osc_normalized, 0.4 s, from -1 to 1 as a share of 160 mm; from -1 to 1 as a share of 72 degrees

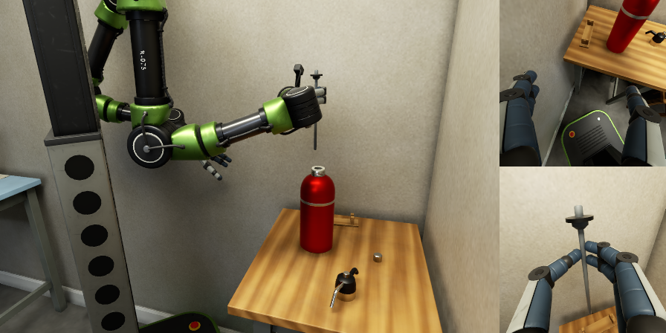R 510 -173 1212, 85 52 0, 52 -85 0, 3, tips 0 -9 145, 12 11 146, -12 11 146. L 286 26 966, 66 -38 -64, -50 -87 0, 126, tips 0 75 145, 12 -74 147, -12 -74 147. Base. Camera -40 -968 1333, 37 87 -33, 91 -41 -4

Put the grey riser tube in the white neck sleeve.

[-0.025, -0.044, 0.004, 0.000, 0.000, 0.000, 1.00, 0.000, 0.000, 0.000, 0.000, 0.000, 0.000, 0.000, 0.000, 0.000, -0.021, -0.037, 0.007, 0.005, -0.003, 0.000, -1.00, 0.000, 0.000, 0.000, 0.000, 0.000, 0.000, 0.000, 0.000, 0.000, -0.277, -0.480, 0.011]
